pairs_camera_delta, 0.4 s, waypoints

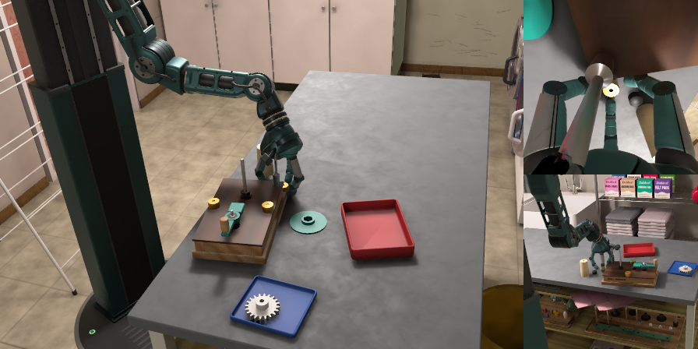R 53 24 1353, 7 85 52, -60 -38 70, 46, tips 0 -31 153, 27 16 153, -27 16 153. Base. Camera 747, -7 -85 -52

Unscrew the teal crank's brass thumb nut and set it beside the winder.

position x=-1 y=-17 z=-11 rotation rx=+0.0 ry=+0.4 rz=+0.3 grip=+11 thumb thumb_x=+0 thumb_y=-5 thumb_z=+0 index index_x=+5 index_y=+3 index_z=+0 middle middle_x=-5 middle_y=+3 middle_z=+0 | base forward=+0 left=+0 turn_left=+0.0
